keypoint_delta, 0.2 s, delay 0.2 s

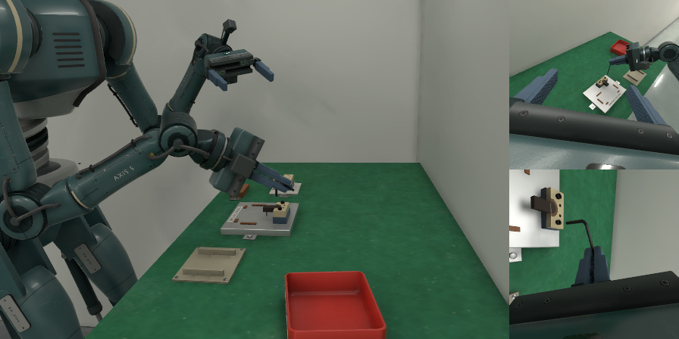R 40 230 851, 83 51 24, 48 -86 17, 3. L -20 57 1138, 46 38 -80, -89 11 -45, 110. Base. Camera 336, -1 23 97, 100 4 0

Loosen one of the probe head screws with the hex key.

R501508502504496499500503496 L500500500
